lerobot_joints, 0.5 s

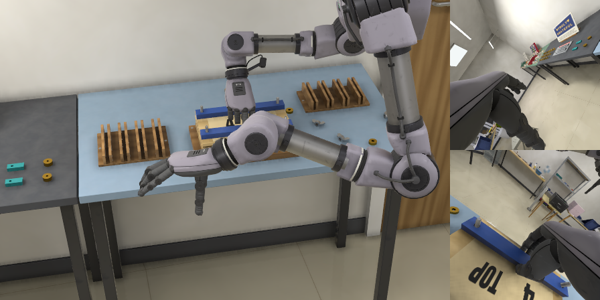R joints -12 11 105 48 -96 -95, 281 -223 94, 1 2 -100, -18 98 2, 23, tips 15 27 125, 22 66 126, 5 66 126, -12 43 56, -28 40 51. L joints -20 18 130 0 -50 0, 432 342 310, 41 23 -89, -91 21 -36, 96, tips 15 12 123, 26 -105 124, 5 -106 125, -16 -106 122, -40 -102 103. Torso joints 658. Base. Camera 282 1489 1264, 3 -81 -59, -100 -1 -3
{"right_j1.pos": -12.1, "right_j2.pos": 10.7, "right_j3.pos": 104.7, "right_j4.pos": 48.5, "right_j5.pos": -95.8, "right_j6.pos": -95.0, "right_grip.pos": 24, "right_thumb_x.pos": 14.6, "right_thumb_y.pos": 27.5, "right_thumb_z.pos": 124.7, "right_index_x.pos": 22.1, "right_index_y.pos": 65.8, "right_index_z.pos": 126.0, "right_middle_x.pos": 5.0, "right_middle_y.pos": 65.8, "right_middle_z.pos": 126.1, "right_ring_x.pos": -11.8, "right_ring_y.pos": 42.8, "right_ring_z.pos": 56.0, "right_little_x.pos": -27.8, "right_little_y.pos": 40.3, "right_little_z.pos": 50.9, "left_j1.pos": -20.2, "left_j2.pos": 18.0, "left_j3.pos": 130.0, "left_j4.pos": 0.0, "left_j5.pos": -49.7, "left_j6.pos": -0.1, "left_grip.pos": 100, "left_thumb_x.pos": 15.0, "left_thumb_y.pos": 12.0, "left_thumb_z.pos": 123.1, "left_index_x.pos": 25.9, "left_index_y.pos": -105.4, "left_index_z.pos": 124.4, "left_middle_x.pos": 5.0, "left_middle_y.pos": -106.2, "left_middle_z.pos": 125.3, "left_ring_x.pos": -16.1, "left_ring_y.pos": -106.3, "left_ring_z.pos": 121.7, "left_little_x.pos": -39.7, "left_little_y.pos": -102.0, "left_little_z.pos": 103.2, "t1.pos": 657.8, "forward.pos": 0.0, "left.pos": 0.0, "turn_left.pos": 0.0}

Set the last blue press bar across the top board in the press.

{"right_j1.pos": -12.2, "right_j2.pos": 10.8, "right_j3.pos": 104.9, "right_j4.pos": 48.4, "right_j5.pos": -95.9, "right_j6.pos": -94.9, "right_grip.pos": 41, "right_thumb_x.pos": 14.5, "right_thumb_y.pos": 18.5, "right_thumb_z.pos": 124.0, "right_index_x.pos": 23.3, "right_index_y.pos": 74.7, "right_index_z.pos": 125.3, "right_middle_x.pos": 5.0, "right_middle_y.pos": 74.7, "right_middle_z.pos": 125.5, "right_ring_x.pos": -11.8, "right_ring_y.pos": 41.3, "right_ring_z.pos": 60.5, "right_little_x.pos": -27.8, "right_little_y.pos": 39.3, "right_little_z.pos": 53.9, "left_j1.pos": -20.2, "left_j2.pos": 18.0, "left_j3.pos": 130.0, "left_j4.pos": 0.0, "left_j5.pos": -49.7, "left_j6.pos": 0.0, "left_grip.pos": 100, "left_thumb_x.pos": 15.0, "left_thumb_y.pos": 12.0, "left_thumb_z.pos": 123.1, "left_index_x.pos": 25.9, "left_index_y.pos": -105.4, "left_index_z.pos": 124.4, "left_middle_x.pos": 5.0, "left_middle_y.pos": -106.2, "left_middle_z.pos": 125.3, "left_ring_x.pos": -16.1, "left_ring_y.pos": -106.3, "left_ring_z.pos": 121.7, "left_little_x.pos": -39.7, "left_little_y.pos": -102.0, "left_little_z.pos": 103.2, "t1.pos": 657.8, "forward.pos": 0.2, "left.pos": 0.0, "turn_left.pos": 0.0}
